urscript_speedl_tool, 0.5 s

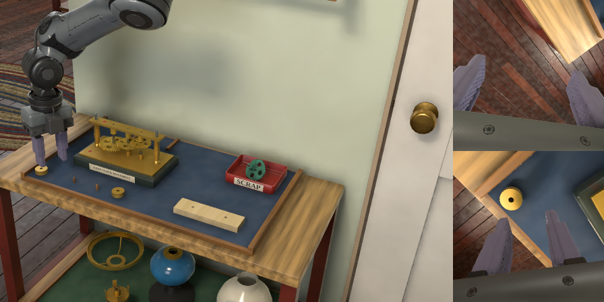R -344 661 1090, 0 100 0, 78 0 63, 40. L -516 506 1271, 14 99 -7, 30 -11 -95, 94. Base. Camera 723, 3 50 87, 100 -6 0

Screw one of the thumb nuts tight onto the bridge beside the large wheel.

speedl(in_tool([0.028, -0.017, -0.001, 0.00, 0.00, -0.37]), a=5) # right
rq_move(147) # right
speedl(in_tool([0.000, 0.000, 0.000, 0.00, 0.00, 0.00]), a=5) # left
rq_move(0) # left
set_base([0.000, 0.000, 0.000])
